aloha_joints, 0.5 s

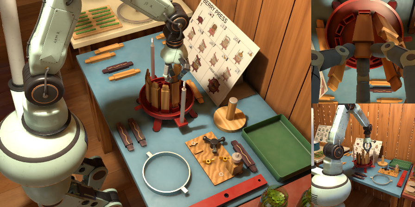R joints 7 11 112 2 48 -157, 413 -48 225, 1 0 -100, -86 51 -1, 15, tips 0 -20 147, 17 10 146, -6 3 142. Torso joints 253. Base. Camera -53 -915 1136, 28 62 -73, 91 -42 -1
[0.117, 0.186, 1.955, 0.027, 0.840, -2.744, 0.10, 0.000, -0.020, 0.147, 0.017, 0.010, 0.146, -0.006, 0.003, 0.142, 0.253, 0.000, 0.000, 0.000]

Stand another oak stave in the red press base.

[0.138, 0.191, 1.968, 0.029, 0.815, -2.775, 0.00, 0.000, -0.011, 0.143, 0.010, -0.002, 0.141, -0.006, 0.003, 0.141, 0.253, 0.000, 0.000, 0.000]
